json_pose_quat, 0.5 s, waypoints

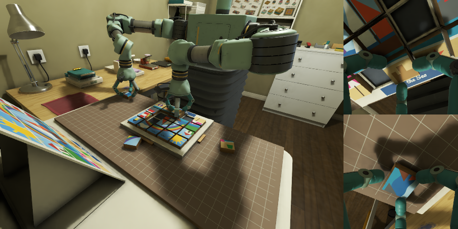R 383 -293 27, 1 -2 -100, 9 -100 2, 50, tips 0 -34 135, 28 16 133, -28 16 133. L 371 27 41, 0 1 -100, 5 -100 -1, 44, tips 0 27 132, 28 -14 133, -28 -14 133. Base. Camera 845 359 377, -68 -52 -52, -63 78 4
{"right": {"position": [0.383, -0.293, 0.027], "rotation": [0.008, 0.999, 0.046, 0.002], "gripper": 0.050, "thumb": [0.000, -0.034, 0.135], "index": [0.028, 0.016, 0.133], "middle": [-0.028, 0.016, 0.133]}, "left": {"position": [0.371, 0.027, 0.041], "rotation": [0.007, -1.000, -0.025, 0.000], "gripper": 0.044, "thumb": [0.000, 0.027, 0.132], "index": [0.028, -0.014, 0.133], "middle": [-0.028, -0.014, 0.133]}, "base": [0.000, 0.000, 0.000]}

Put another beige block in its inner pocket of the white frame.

{"right": {"position": [0.383, -0.293, 0.026], "gripper": 0.041, "thumb": [0.000, -0.032, 0.136], "index": [0.025, 0.014, 0.132], "middle": [-0.025, 0.014, 0.132]}, "left": {"position": [0.371, 0.027, 0.038], "gripper": 0.029, "thumb": [0.000, 0.025, 0.131], "index": [0.013, -0.012, 0.126], "middle": [-0.013, -0.012, 0.126]}}
